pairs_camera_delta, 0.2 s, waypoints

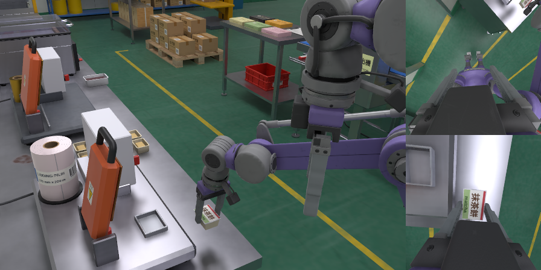R 14 230 1072, -11 77 62, 88 -22 43, 51. L 158 76 542, 0 88 47, 28 -45 85, 80. Camera 1653, 0 -88 -47

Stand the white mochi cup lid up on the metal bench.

R: position x=+15 y=+33 z=+17 rotation rx=-0.1 ry=+0.2 rz=-0.3 grip=-3 | L: position x=-1 y=+0 z=+0
